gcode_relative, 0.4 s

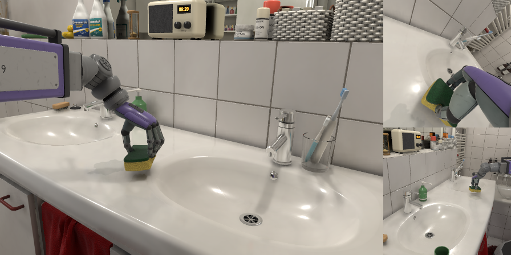R 361 473 897, 0 0 -100, 99 -11 0, 44, tips 16 14 122, 21 74 123, 3 73 123, -12 69 120, -28 69 108. Camera 371 -249 1162, 15 95 -27, 99 -15 3

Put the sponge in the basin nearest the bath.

G91 G1 X96.4 Y-32.7 Z1.7 A0.1 B0.1 C-1.8 S28.8
